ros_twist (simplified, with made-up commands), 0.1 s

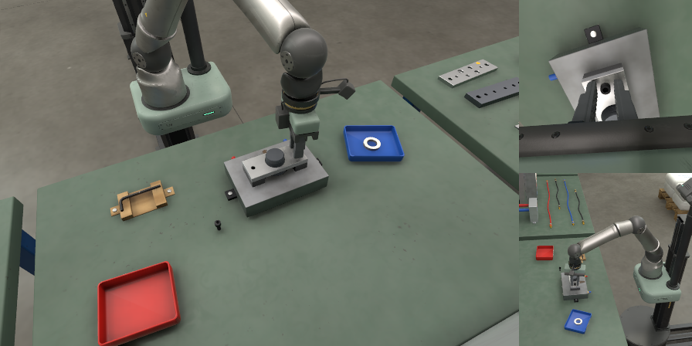R 575 218 944, 0 0 -100, 98 -20 0, 21. Camera 990 -27 1443, -59 22 -77, 39 92 -4

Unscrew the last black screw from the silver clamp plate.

twist: {linear: {x: 0.000, y: 0.003, z: -0.002}, angular: {x: 0.00, y: 0.00, z: 0.04}}
gripper: {position: 0.000}
